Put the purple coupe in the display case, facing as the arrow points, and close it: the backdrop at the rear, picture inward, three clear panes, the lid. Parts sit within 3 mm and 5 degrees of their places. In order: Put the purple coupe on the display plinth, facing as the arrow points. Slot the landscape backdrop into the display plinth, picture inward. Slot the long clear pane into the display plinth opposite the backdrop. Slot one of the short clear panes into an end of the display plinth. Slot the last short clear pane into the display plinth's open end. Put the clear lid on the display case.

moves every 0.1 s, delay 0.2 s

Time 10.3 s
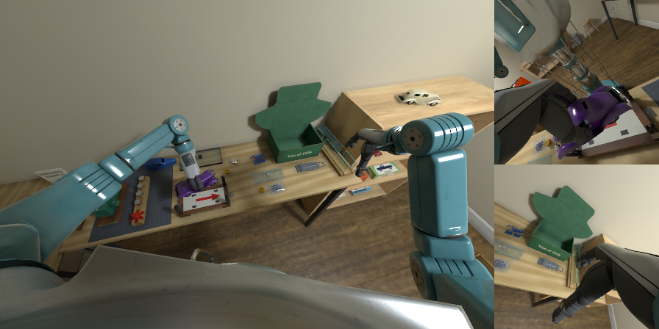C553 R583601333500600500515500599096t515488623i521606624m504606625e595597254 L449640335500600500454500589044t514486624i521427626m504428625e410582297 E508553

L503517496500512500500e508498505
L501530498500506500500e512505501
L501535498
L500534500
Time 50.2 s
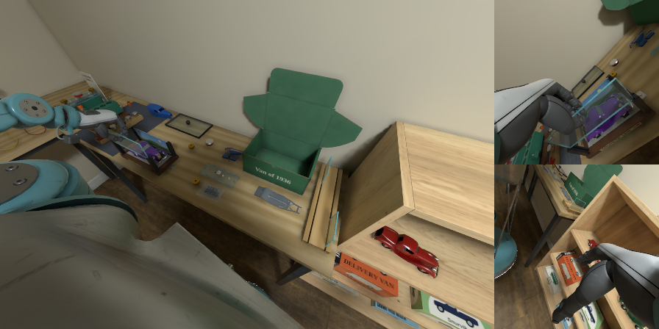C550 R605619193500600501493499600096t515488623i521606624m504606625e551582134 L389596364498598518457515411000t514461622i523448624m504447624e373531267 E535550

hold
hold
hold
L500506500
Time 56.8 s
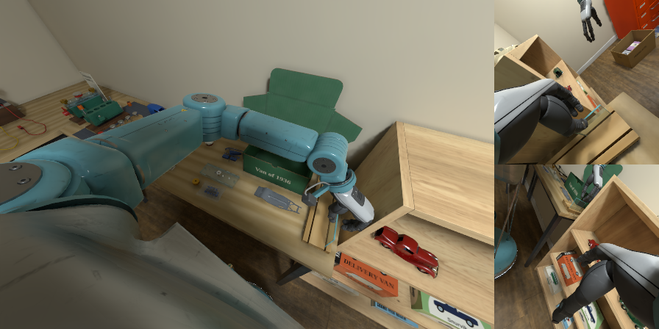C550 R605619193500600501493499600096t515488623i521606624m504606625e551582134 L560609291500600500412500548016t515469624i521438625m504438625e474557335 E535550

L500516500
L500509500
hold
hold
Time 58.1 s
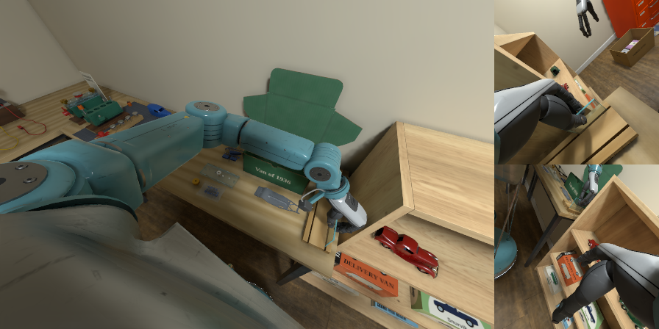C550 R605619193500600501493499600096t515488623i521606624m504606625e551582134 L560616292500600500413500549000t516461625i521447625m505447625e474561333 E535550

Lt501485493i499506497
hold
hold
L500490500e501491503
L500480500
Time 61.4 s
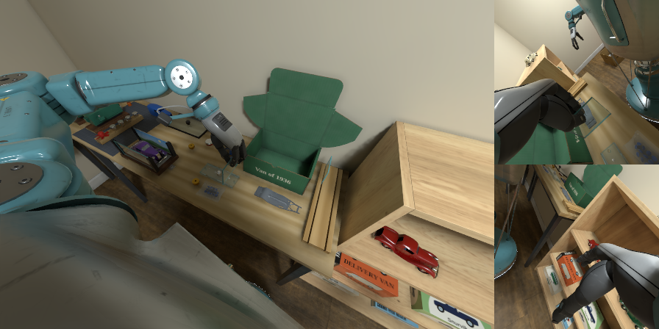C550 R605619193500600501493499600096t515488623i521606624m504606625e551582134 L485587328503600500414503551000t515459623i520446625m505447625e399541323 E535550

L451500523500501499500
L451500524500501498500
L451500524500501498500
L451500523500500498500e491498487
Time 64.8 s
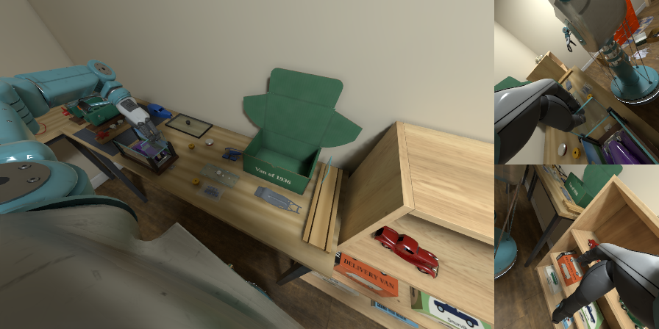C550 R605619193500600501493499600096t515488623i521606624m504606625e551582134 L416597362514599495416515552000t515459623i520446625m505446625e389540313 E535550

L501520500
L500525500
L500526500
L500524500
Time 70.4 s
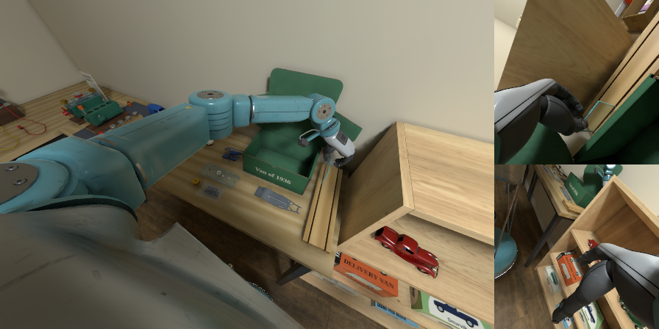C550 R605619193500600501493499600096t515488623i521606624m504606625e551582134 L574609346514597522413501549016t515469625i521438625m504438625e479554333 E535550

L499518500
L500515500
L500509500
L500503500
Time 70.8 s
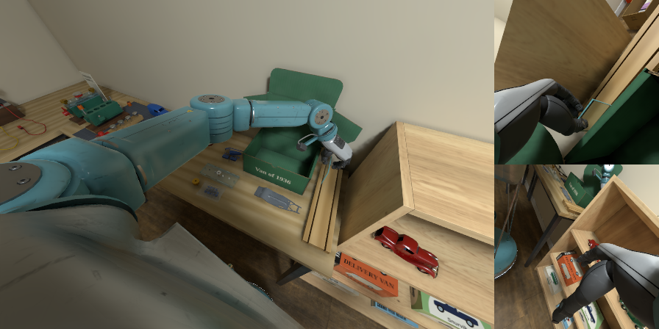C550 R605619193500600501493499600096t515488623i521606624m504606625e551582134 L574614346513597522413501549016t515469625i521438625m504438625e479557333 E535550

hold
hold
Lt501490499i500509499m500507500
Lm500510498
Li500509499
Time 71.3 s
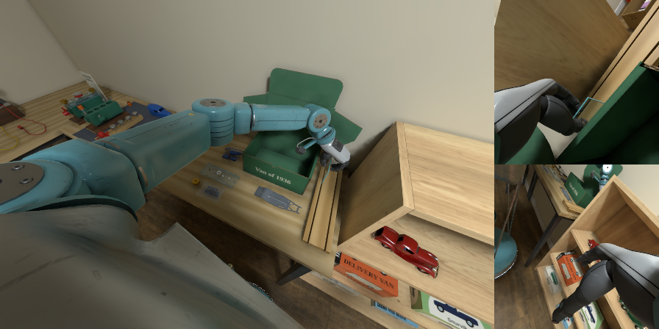C550 R605619193500600501493499600096t515488623i521606624m504606625e551582134 L574616346513597522413501549016t515469625i521438625m504438625e480558332 E535550

hold
Lt500496500i499506499m500503499
Lt500493499i499507499m500505499
Lt500491498i499509498m500506498
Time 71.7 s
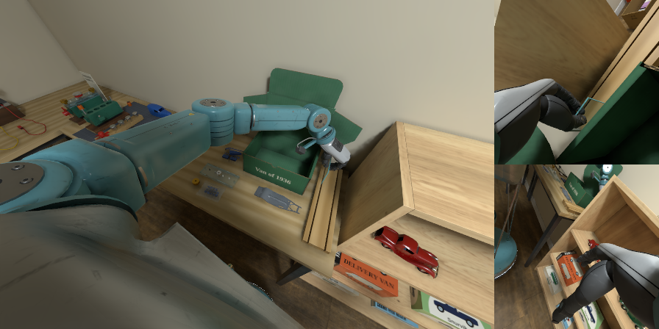C550 R605619193500600501493499600096t515488623i521606624m504606625e551582134 L574616346513597522413501549000t516461624i521446625m504446624e480558332 E535550

Lt500489496i499509496m500506497
Lt501486495i500507497
Lt501484493i501501498m500505496
hold
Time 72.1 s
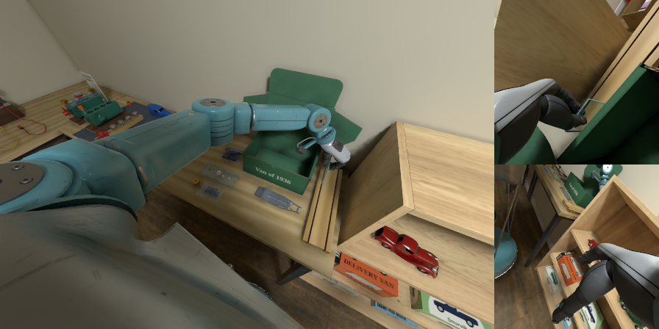C550 R605619193500600501493499600096t515488623i521606624m504606625e551582134 L574616346513597522413501549000t515462625i520448625m504448624e480558332 E535550

hold
L500490500t499498499i499504499m501501500
L500480498t499497499i498506498m502502500
L497479489i498508498m502503500
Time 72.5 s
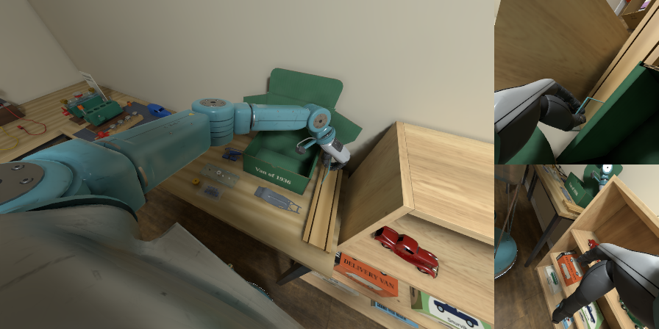C550 R605619193500600501493499600096t515488623i521606624m504606625e551582134 L574616346513597522413501549000t515459624i522446625m503447624e480558332 E535550

L494484481t499493499i498509497m502504499e488487508
L494489482t500491498i499509497m501505498
L496492488t501487497i500508496m500505497
L498497494
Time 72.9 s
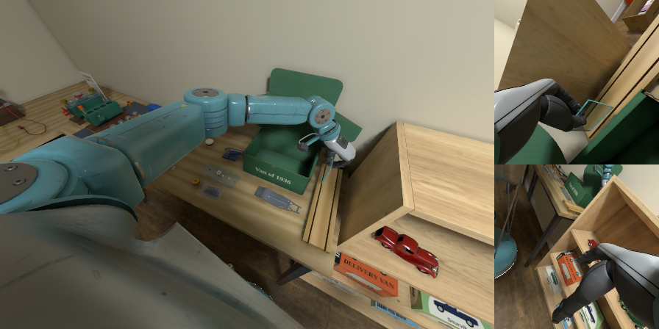C550 R605619193500600501493499600096t515488623i521606624m504606625e551582134 L572608341514596523413501549000t514462625i519449624m506448624e476554335 E535550

hold
L500500499t501494497i502498500m498499499
L500500499499500500500t501491495i503498500
L500500500t501491494m498500498
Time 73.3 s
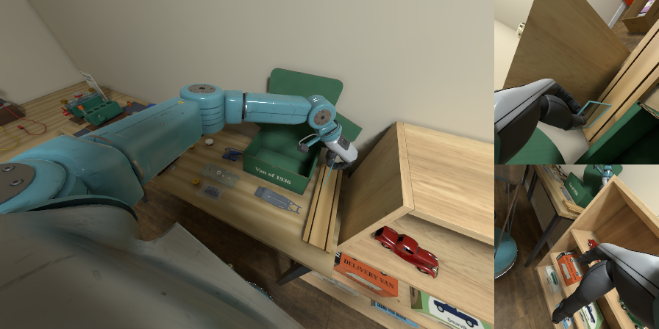C550 R605619193500600501493499600096t515488623i521606624m504606625e551582134 L571607339513597522413501548000t514462625i520449624m506448624e475552336 E535550

Lt501489492i502502499m498502498
L500498500t501489494i500505499m499505498
L501490499500497500500t501488496i498509498m500507499
L501478499500493500500
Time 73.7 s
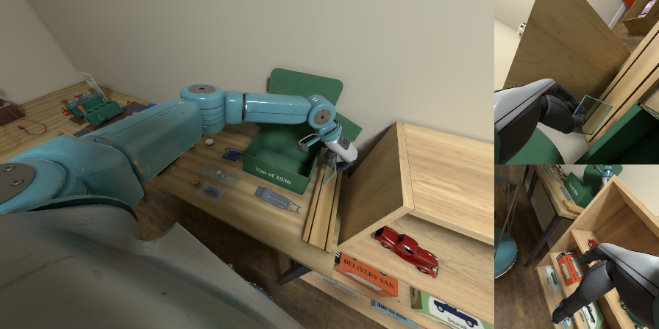C550 R605619193500600501493499600096t515488623i521606624m504606625e551582134 L571607338513597522413501548000t515459621i524445625m503445623e475552336 E535550

L501464498500488500500
L499455498500483500500i497503498m503501499
L491457500500481500500i497504497m503502498e491467505
L481466502500481500500i497504497m503503497
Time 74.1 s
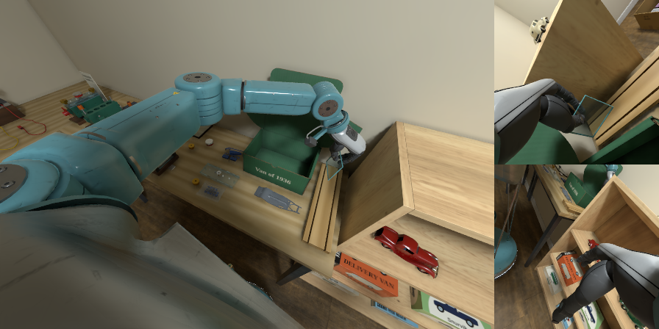C550 R605619193500600501493499600096t515488623i521606624m504606625e551582134 L572595338511597523407501536000t515459623i523446626m502447625e474547337 E535550

L469479506500481500500i498509496m502506496
L461489509500480500500i500513495m501508495
L455495512500480501500i501515494m499509495
L452498512500481501500
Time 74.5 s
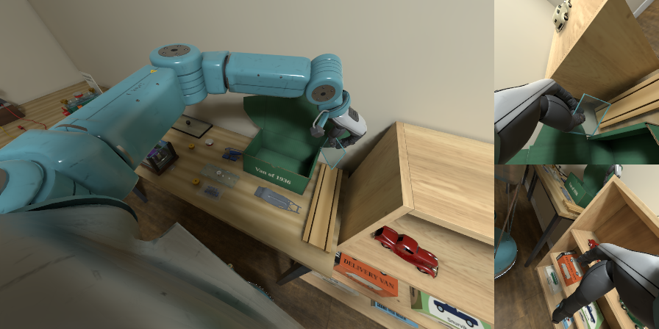C550 R605619193500600501493499600096t515488623i521606624m504606625e551582134 L561583340504597526400502509000t516458622i519444625m506446624e466535339 E535550

L450500512500481500500e459496502
L450501512500481500500
L451500513500481501500
L451500513500481501500
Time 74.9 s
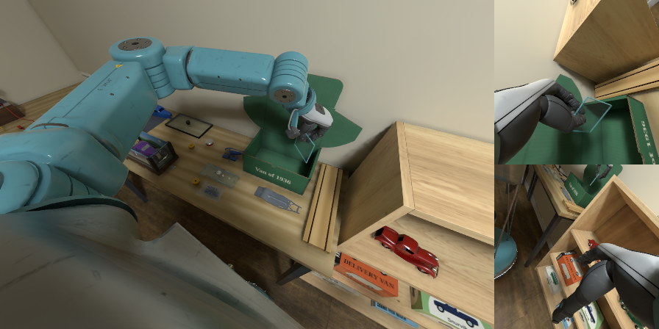C550 R605619193500600501493499600096t515488623i521606624m504606625e551581134 L540582345496596526402502480000t515460623i521447624m504447623e449533341 E535550

L451500512500480501500
L451501512500480501500
L451501513500481501500e465500490
L452501513500481501500e465498488
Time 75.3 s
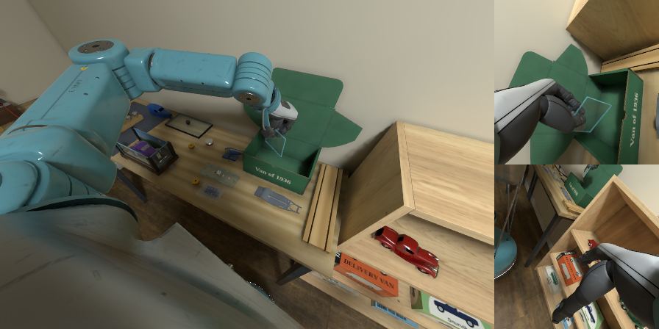C550 R605619193500600501493499600096t515488623i521606624m504606625e551582134 L519582350488596524412501452000t515460623i521447624m504447623e432534340 E535550

L452501512500481501500
L452500512501481501500
L452501513501481501500
L453501513500481500500
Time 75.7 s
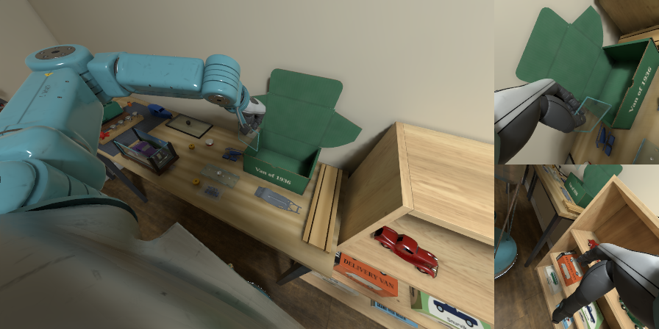C550 R606619193500600501493499600096t515488623i521606624m504606625e551582134 L498583356482596520429501430000t515460623i521447624m504447623e417535335 E535550

L453501512500481500500
L452501512500481501500
L452501512500481501500
L453501513500480501500
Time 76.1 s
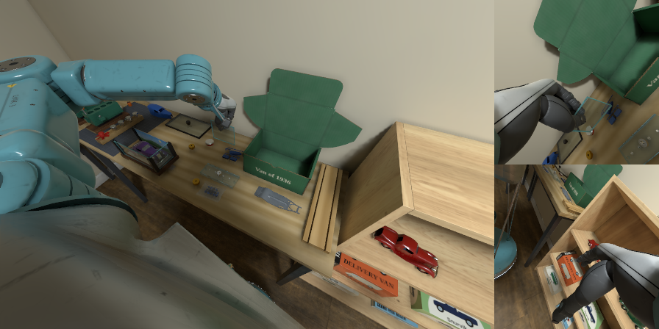C550 R605619193500600501493499600096t515488623i521606624m504606625e551582134 L477583361477596515452502412000t515460623i521447624m504447623e404537327 E535550

L454501513500480501500
L454501512500481501500
L454501512500481501500
L454502512501481501500
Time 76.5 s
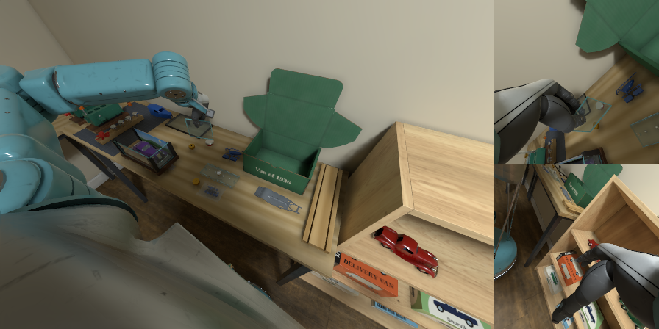C550 R605619193500600501493499600096t515488623i521606624m504606625e551582134 L456584367473596507479501402000t515460623i521447624m504447623e395538319 E535550

L454502512501481501500
L454502511500481501500e490504487
L455501511500481501500e492505489
L456502511500481501500e493503491
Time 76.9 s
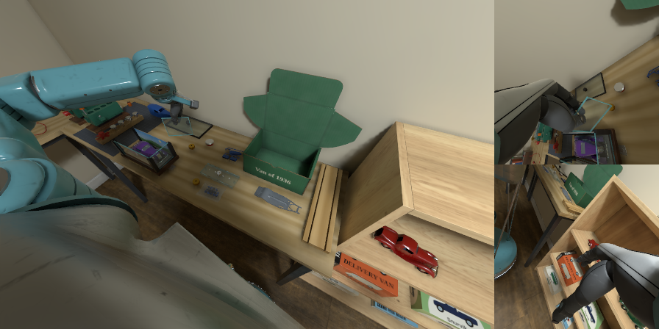C550 R605619193500600501493499600096t515488623i521606624m504606625e551582134 L436584372471596499508501400000t515460623i521447624m504447623e388539312 E535550

L456502511500481501500e494501493
L455502511500481501500e496501495
L456502512500481501500e497501497
L456502511500481501500e498500499
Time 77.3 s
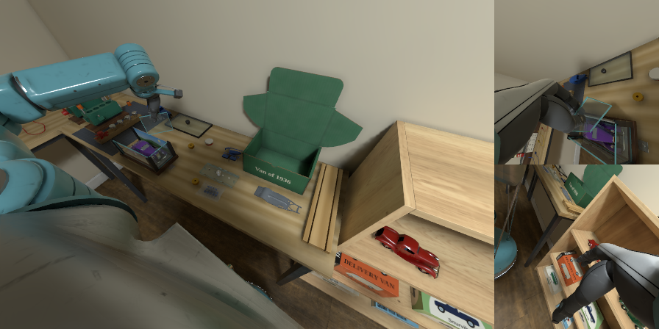C550 R605618193500600501493499600096t515488623i521606624m504606625e551581133 L417584376472596490535501406000t515460623i521447624m504447623e385539308 E535550

L456502511500481501500e500499501
L456502511501481500500e502499503
L456503511501481500500e504500506
L456503511500481501500
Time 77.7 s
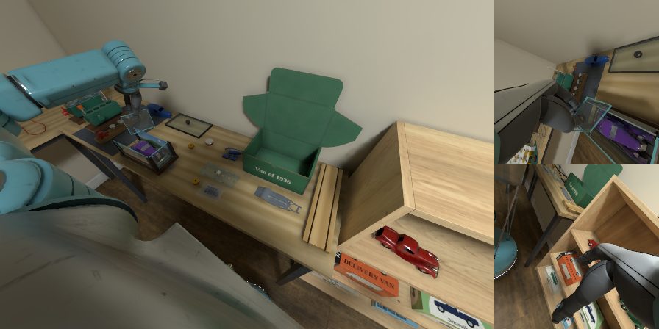C550 R605619193500600501493499600096t515488623i521606624m504606625e551581134 L398585381475595482561501420000t515460623i521447624m504447623e385539307 E535550

L456503511500481501500
L458505510500482501500
L470510508500488501500
L484514505500494501500
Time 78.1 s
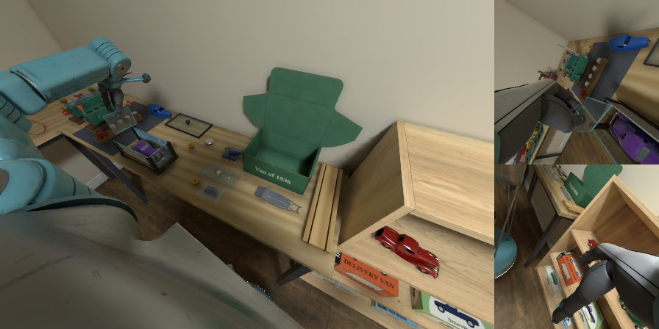C550 R605618193500600501493499600096t515488623i521606624m504606625e550581133 L379587385481595476581501441000t515460623i521447624m504447623e387539311 E535550

L494511502501497501500
L498505501
hold
L500501500
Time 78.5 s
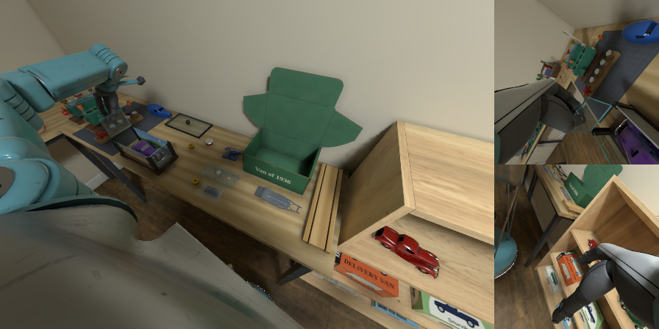C550 R605618193500600501493499600096t515488623i521606624m504606625e550581133 L372591387483595474586502449000t515460623i521447624m504447623e390539314 E535550

hold
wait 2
L500501500500501500500
L500503500499502501500
L500506500
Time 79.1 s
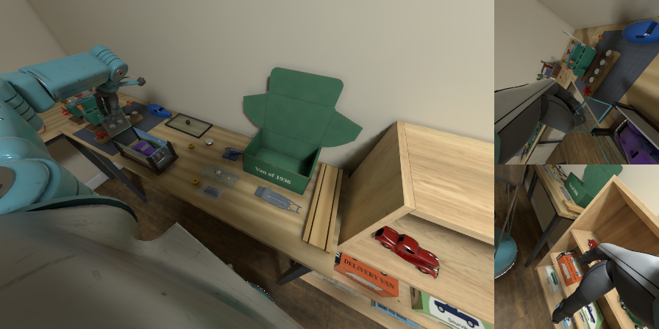C550 R605618193500600501493499600096t515488623i521606624m504606625e551581133 L372592387483595475586502449000t515460623i521447624m504447623e390539314 E535550

L500508500
L500507500
L500506500
L500504500501500499500
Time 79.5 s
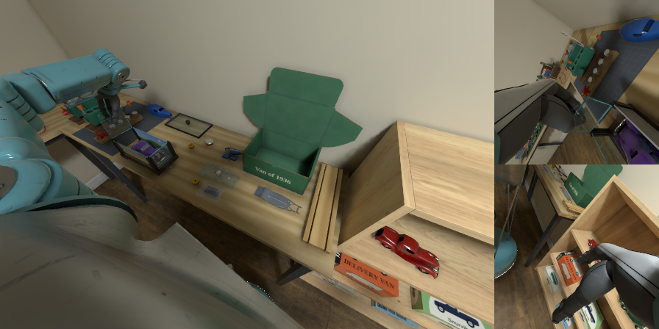C550 R605618193500600501493499600096t515488623i521606624m504606625e550581133 L372594387481595474585502448000t515460623i521447624m504447623e390540314 E535550

L500502500502500499500
L500502499503500498500
L499503498504500498500
L499503498
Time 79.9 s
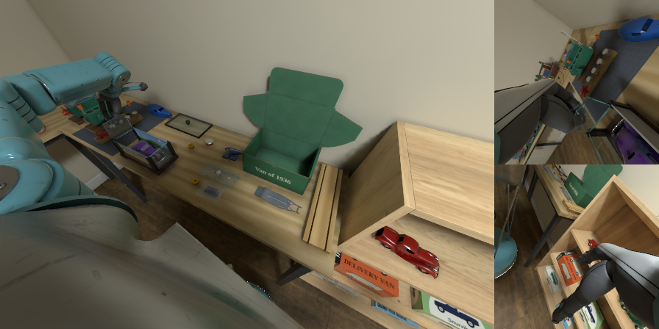C550 R605618193500600501493499600096t515488623i521606624m504606625e551581133 L372596387482595475585502448000t515460623i521447624m504448623e390540314 E535550

L499502499
hold
L500501500
hold
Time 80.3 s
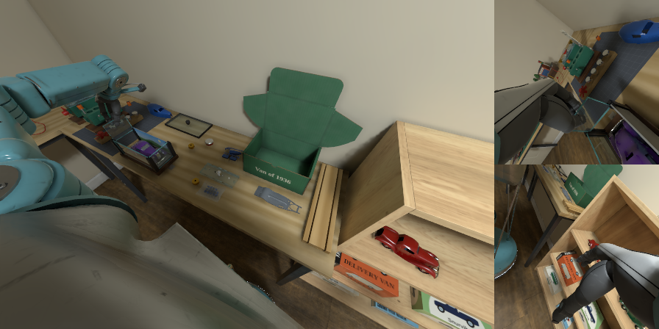C550 R605618193500600501493499600096t515488623i521606624m504606625e551581133 L372597386484596479585503448000t515460623i521447624m504448623e388540312 E535550

L500500500
L500500500
L500505499
L499512499501500500500
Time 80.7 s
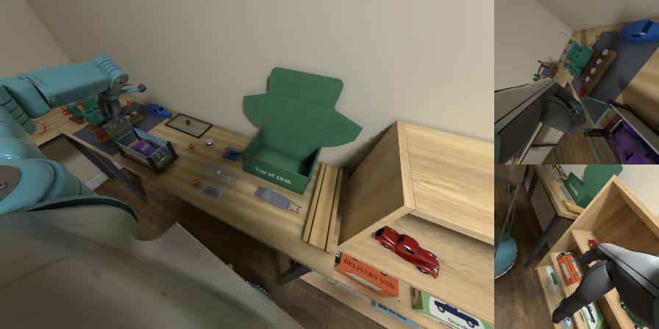C550 R605618193500600501493499600096t515488623i521606624m504606625e551581133 L372597386484596479585503448000t515460623i521447624m504448623e388540312 E535550

L499520500
L500525500
L500526500
L500524500
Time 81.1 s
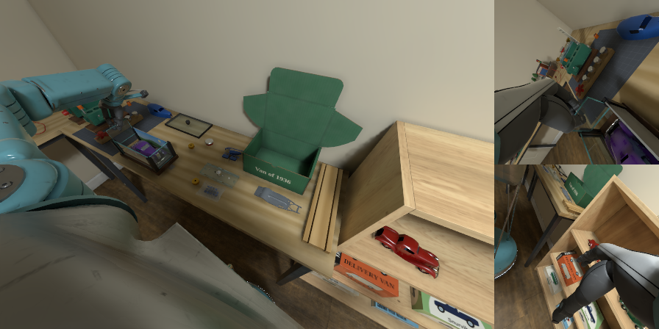C550 R605618193500600501493499600096t515488623i521606624m504606625e551581133 L371604386484597479585503448000t515460623i521447624m504448623e388540312 E535550

L500517500
L500510500
L500505500
hold
